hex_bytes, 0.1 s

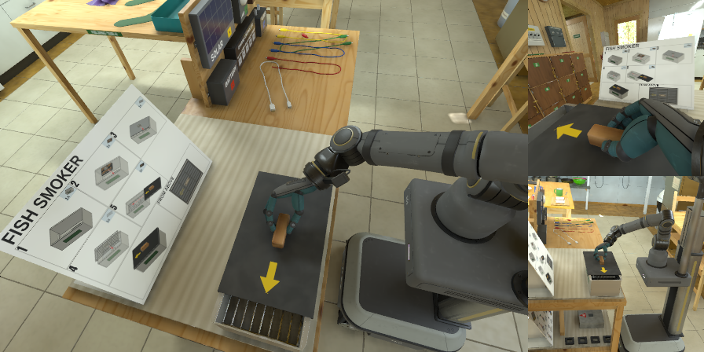R 4 519 240, -20 65 -74, -96 2 28, 18, tips 12 24 104, 19 54 105, 4 54 105. Base. Camera 655, -5 81 58, 100 6 0

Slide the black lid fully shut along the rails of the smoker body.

8437FD84F7F0804800F47800800800800800800800800800800800800
